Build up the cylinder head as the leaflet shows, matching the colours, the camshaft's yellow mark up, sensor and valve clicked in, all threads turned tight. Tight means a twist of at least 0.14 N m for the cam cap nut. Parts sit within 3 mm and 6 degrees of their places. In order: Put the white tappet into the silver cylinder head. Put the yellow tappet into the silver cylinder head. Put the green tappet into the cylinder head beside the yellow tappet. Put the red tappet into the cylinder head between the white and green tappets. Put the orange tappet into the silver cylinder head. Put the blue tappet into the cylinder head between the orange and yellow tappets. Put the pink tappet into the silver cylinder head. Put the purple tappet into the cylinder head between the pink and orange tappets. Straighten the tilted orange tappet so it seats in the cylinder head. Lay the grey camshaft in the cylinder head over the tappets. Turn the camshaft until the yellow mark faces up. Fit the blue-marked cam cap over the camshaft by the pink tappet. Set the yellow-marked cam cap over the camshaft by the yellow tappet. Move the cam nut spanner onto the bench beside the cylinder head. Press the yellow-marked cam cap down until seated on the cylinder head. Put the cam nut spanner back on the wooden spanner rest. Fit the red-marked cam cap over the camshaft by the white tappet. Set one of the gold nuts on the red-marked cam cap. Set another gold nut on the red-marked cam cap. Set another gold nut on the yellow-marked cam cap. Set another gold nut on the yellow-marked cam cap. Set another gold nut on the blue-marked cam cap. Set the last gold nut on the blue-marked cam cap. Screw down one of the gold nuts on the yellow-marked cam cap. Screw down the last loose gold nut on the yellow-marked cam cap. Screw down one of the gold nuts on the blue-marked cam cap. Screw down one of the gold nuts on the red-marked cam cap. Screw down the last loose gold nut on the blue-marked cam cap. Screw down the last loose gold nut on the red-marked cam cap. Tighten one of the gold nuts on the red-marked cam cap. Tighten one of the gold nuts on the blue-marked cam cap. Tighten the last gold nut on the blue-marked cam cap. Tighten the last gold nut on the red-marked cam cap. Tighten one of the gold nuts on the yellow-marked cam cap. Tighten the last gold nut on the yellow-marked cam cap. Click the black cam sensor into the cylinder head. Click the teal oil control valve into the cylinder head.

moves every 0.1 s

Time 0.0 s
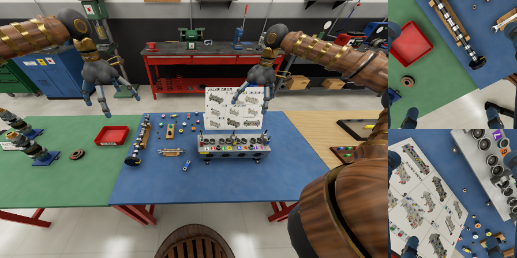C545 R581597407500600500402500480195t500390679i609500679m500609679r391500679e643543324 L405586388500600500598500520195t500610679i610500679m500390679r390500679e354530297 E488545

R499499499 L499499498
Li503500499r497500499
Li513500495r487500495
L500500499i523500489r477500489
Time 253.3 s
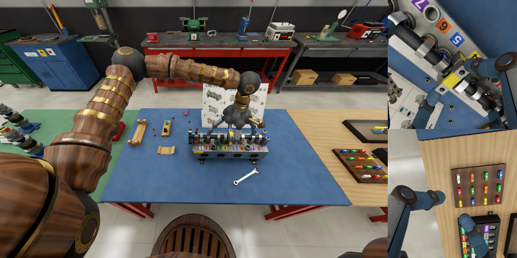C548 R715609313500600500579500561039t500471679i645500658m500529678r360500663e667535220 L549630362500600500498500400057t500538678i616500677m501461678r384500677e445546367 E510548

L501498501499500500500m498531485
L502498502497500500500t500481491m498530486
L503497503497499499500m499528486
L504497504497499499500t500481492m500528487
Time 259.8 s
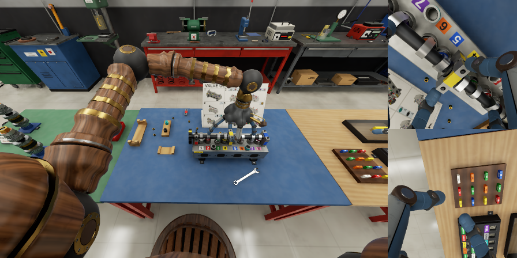C548 R715609313500600500579500561039t500471679i645500658m500529678r360500663e667535220 L549630362497600498498498400063t500541679i616500677m501458679r384500677e447545366 E510548

Lt500502499
hold
Lt500501500i513500493r486500493
L498500499501500498500i521500489r483500491
L498502498502500497500t500501501m499499500r483500490
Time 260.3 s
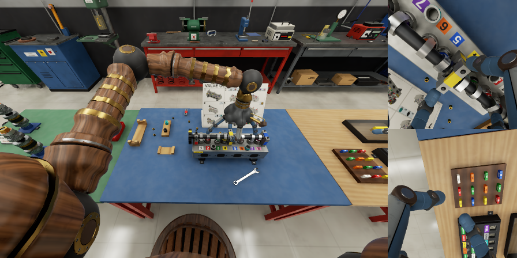C548 R715609313500600500579500561039t500471679i645500658m500529678r360500663e667535219 L549630362498600499498499400066t500543678i627500671m501457679r373500672e446545366 E510548

L498503498502500498500i516500489r484500489
L498502499r487500490
L499501500r490500492
Li505500496
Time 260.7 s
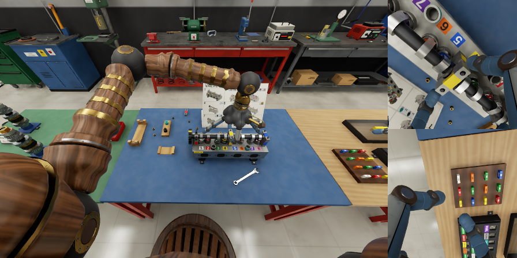C548 R715609313500600500579500561039t500471679i645500658m500529678r360500663e667535220 L549631362500600500498500400068t500544679i642500661m500456679r357500660e445545367 E510548

hold
hold
Lt500495500m500506500
hold
Lt500494500
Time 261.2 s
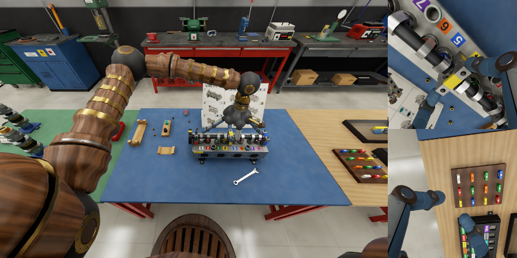C548 R715609313500600500579500561039t500471679i645500658m500529678r360500663e667535220 L549631362500600500498500400061t500540680i644500660m500459680r354500658e445545367 E510548

Lt500498499m500503499
Lt500495498i501500499m500507497r502500501
Lt500494497i496500504m500511496r507500506
Li492500507m500510496r508500506
Lt500493497i490500507r508500506
Li492500506r508500506
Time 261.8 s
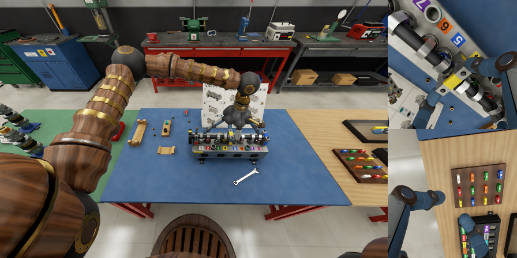C548 R715609313500600500579500561039t500471679i645500658m500529678r360500663e667535219 L549631362500600500498500400059t500540679i636500666m500461679r363500664e445545367 E510548

Lt500493498i492500505m500510497r508500505
Li492500505r508500505
Li493500505r508500505
Li492500504r508500505
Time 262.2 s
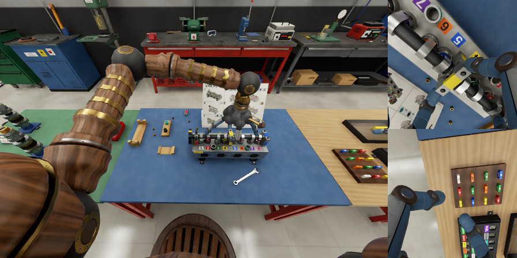C548 R715609313500600500579500561039t500471679i645500658m500529678r360500663e667535219 L549631362500600500498500400059t500539679i627500672m500460679r372500670e445545367 E510548

Li496500502r509500505
Li500500499r508500504
L499499499500500501500i497500501r506500503
L501499499500500503500i495500502r505500502
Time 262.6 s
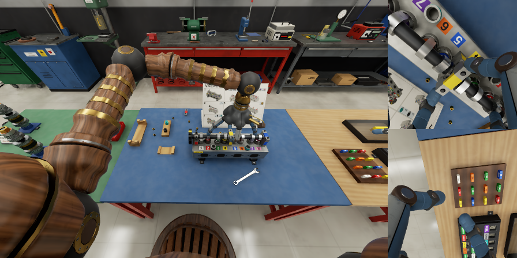C548 R715609313500600500579500561039t500471679i645500658m500529678r360500663e667535219 L549631362499600500498500400059t500539679i623500674m500460679r381500676e446545367 E510548

L502499499500500504500
L503499499500500504500i494500503
L502500499500500504500
hold
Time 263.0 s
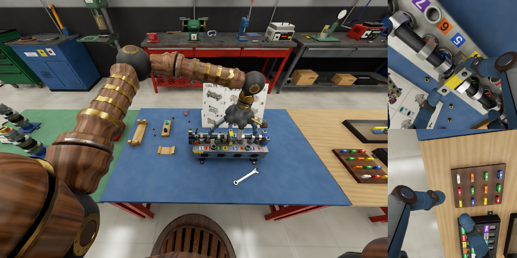C548 R715609313500600500579500561039t500471679i645500658m500529678r360500663e667535220 L551630362496600500498500400059t500539679i620500675m498460679r385500677e450545366 E510548

hold
Lm503511496
hold
L500501499t500497499i498500501m502505498
Lt500499500i501500500m499500500
L500500499t500501500i501500500m500499500
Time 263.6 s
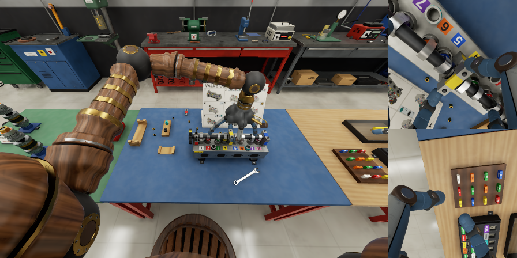C548 R715609313500600500579500561039t500471679i645500658m500529678r360500663e667535220 L551630362496600500498500400060t500540679i619500675m498460679r385500677e450545366 E510548

L500499499t500502500i500500499m500498500
L500495499t500502500i500500499m500498500
L499490499t500503500m500497500
L498485500500505501500t500508500i511500495m501493500r487500494e505492498
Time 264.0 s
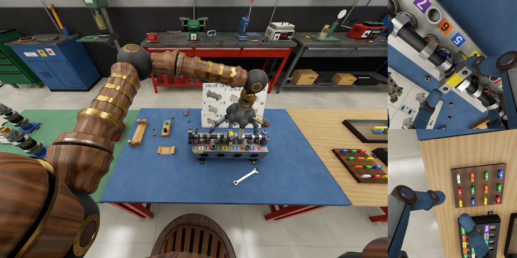C548 R715609313500600500579500561039t500471679i645500658m500529678r360500663e667535220 L551628362494600500498500400066t500542679i619500675m498457680r385500677e451544366 E510548

L497482501500513500500i518500490m501493499r483500491e500492498
L496483504499521499500t500505499i516500490m502495499r480500488e495498500
L493486508499527498500i515500489r484500489e492502501
L492492513499531498500i511500491r486500490e490507502
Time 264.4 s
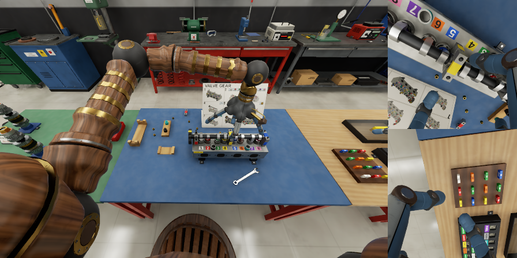C548 R715609313500600500579500561039t500471679i645500658m500529678r360500663e667535220 L549621364496600500469499405079t500550679i637500664m500451679r364500665e448541366 E510548

L492501514499532498500i508500494r491500493e490513503
L494509513499528498500r495500496e493514503
L496514509499523498500i502500499e496515503
L498516505500516498500r499500499
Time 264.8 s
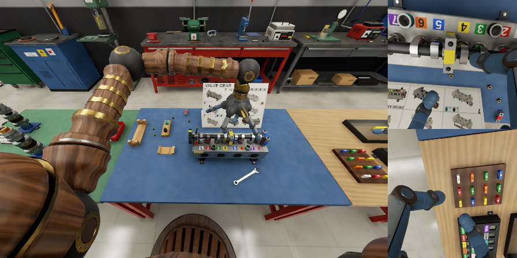C548 R715609313500600500579500561039t500471679i645500658m500529678r360500663e667535219 L547624370499600500432499426079t500550679i646500658m500450679r354500658e443546367 E510548

L499515501
L499510499i501500499
Li502500498
L498501499
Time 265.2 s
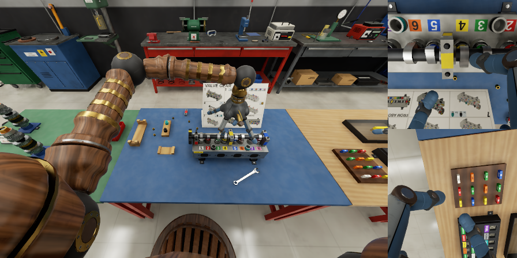C548 R715609313500600500579500561039t500471679i645500658m500529678r360500663e667535219 L547629371500600500428500431079t500550679i644500659m500450679r356500659e443550367 E510548

L498500499500500500500
hold
L499496499i503500497
L499490499500499500500
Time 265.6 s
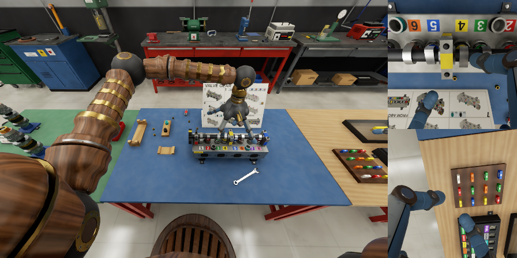C548 R715609313500600500579500561039t500471679i645500658m500529678r360500663e667535219 L547629370500600500428500431079t500550679i644500660m500450679r356500659e443550367 E510548

L499485497500494500500
L499483495500487500500e503488498
L498483491500479500500e502485497
L497486486500473500500e501486497
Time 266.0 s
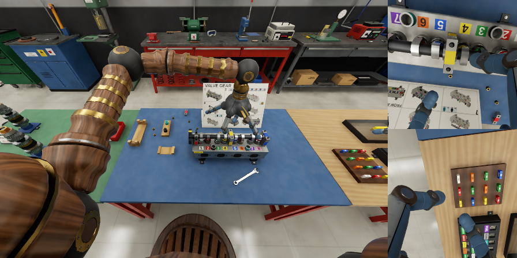C548 R715609313500600500579500561039t500471679i645500658m500529678r360500663e667535219 L547622369500600500442500418079t500550679i644500660m500450679r356500659e443544366 E510548

L498494484500469500500
L502504485500468499500
L505514488500472499500
L505519493500478500500e512505501
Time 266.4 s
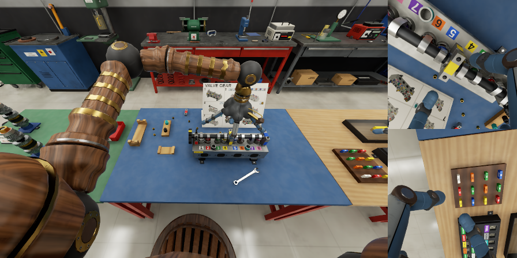C548 R715608313500600500579500561039t500471679i645500658m500529678r360500663e667535220 L548623363500600500485500401080t500550679i644500660m500450679r356500659e444543366 E510548

L503519496500485500500
L500516498
L498511499
L498504500
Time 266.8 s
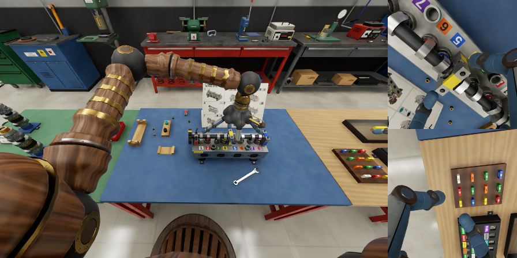C548 R715609313500600500579500561039t500471679i645500658m500529678r360500663e667535219 L549631362500600500498500400080t500550679i644500660m500450679r356500659e445545367 E510548

hold
hold
hold
Lt500496500i502500498m500505500
hold
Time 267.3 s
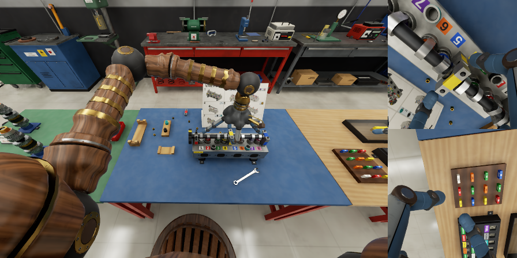C548 R715609313500600500579500561039t500471679i645500658m500529678r360500663e667535220 L549631362500600500498500400078t500549679i643500660m500451679r356500659e445546367 E510548

Lt500496500
Lt500499500i503500497m500501500
Lt500492497i502500498m500512496r500501500
Lt500499500i503500497m500502500r498500498
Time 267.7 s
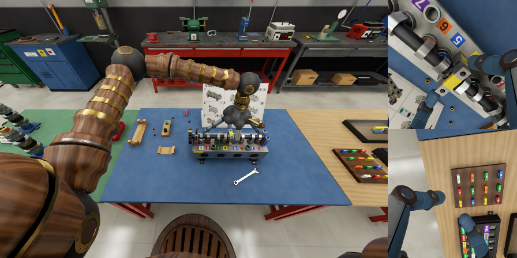C548 R715609313500600500579500561039t500471679i645500658m500529678r360500663e667535220 L549631362500600500498500400067t500544678i642500661m500457678r356500659e445546367 E510548

Lt500494498i503500497m500509497r499500499
Lt500487495i499500500m500519492r503500502
L499499504t500484494i495500504m500523490r507500506
L498498514t500487495i493500505m500521491r509500507
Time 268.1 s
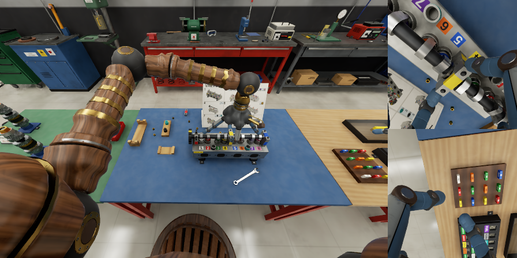C548 R715609313500600500579500561039t500471679i645500658m500529678r360500663e667535220 L549631363500600500498500400058t500540677i637500665m500463677r362500664e445546367 E510548

Lt500488496i495500504m500517494r507500505
L499500498t500486496i497500502m500507498r505500504
L499501485t500486496i499500500m500501500r505500503e504495499
L498500477t500491497m500501500r505500503
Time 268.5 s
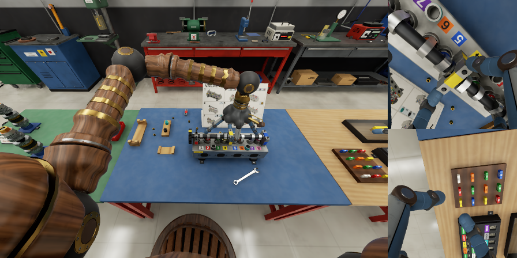C548 R715609313500600500579500561039t500471679i645500658m500529678r360500663e667535220 L549631362500600500498500400059t500540678i628500672m500461677r369500670e445545367 E510548

Lt500497499i501500499m500504499
L499501500t500503501i505500497m499509498r504500502
L499502514t500507503i518500487m499506499r486500490
L498500521i519500486m499504500r485500489
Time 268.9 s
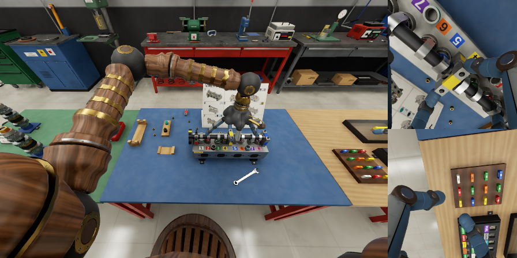C548 R715609313500600500579500561039t500471679i645500658m500529678r360500663e667535219 L549631362500600501498501400062t500541678i630500671m500459678r371500671e445545367 E510548

Lt500503501i513500490m500499501r486500490
L499501496r491500492
L499502482t500493498i505500496m500499500e506496499
L498500476t500494499i504500496
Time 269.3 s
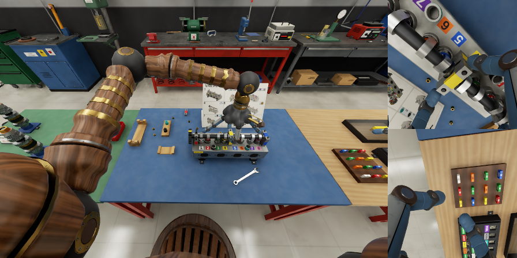C548 R715609313500600500579500561039t500471679i645500658m500529678r360500663e667535220 L549631362500600500498500400067t500544679i643500661m500458679r358500661e445546367 E510548

Lt500498500r497500497
L499499502r497500497
L499500517t500501500m500511498r497500497
L499499524m500510498r497500497
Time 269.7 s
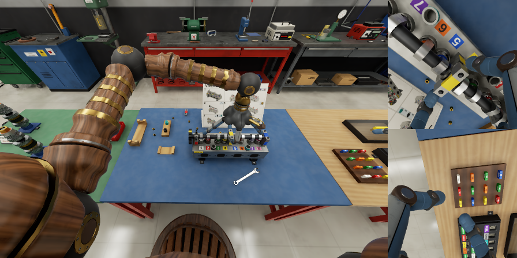C548 R715609313500600500579500561039t500471679i645500658m500529678r360500663e667535220 L549631362500600501498501400067t500542679i645500658m500456679r360500663e445546367 E510548

L499499514m500503499r497500497
L499500495t500495499m500499500r494500494e503500500
L499501482t500491498r493500494e504495499
L498499475t500493498
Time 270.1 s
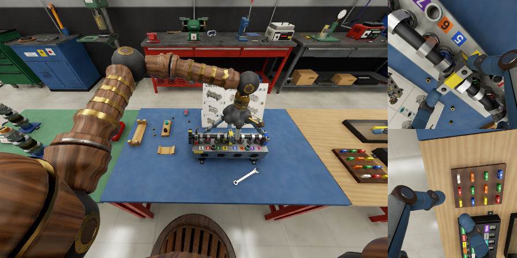C548 R715609313500600500579500561039t500471679i645500658m500529678r360500663e667535220 L549631362500600500498500400066t500544679i646500658m500458679r360500663e445545367 E510548

L498498484t500498499r497500497
L499500503t500501500m500507498r497500497
L499501517m499512498r497500497
L498499524m500510498r497500497
